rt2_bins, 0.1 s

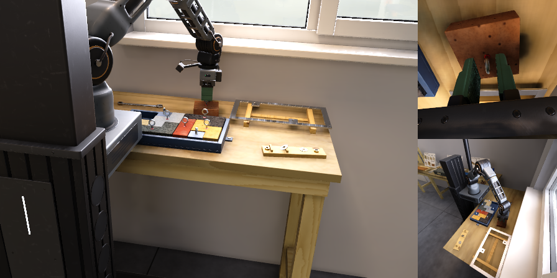R 516 -232 67, 0 0 -100, 99 15 0, 24. Base. Camera -794 -443 497, 90 14 -41, 17 -99 4

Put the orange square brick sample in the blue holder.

0 128 128 124 128 128 128 190 128 128 128
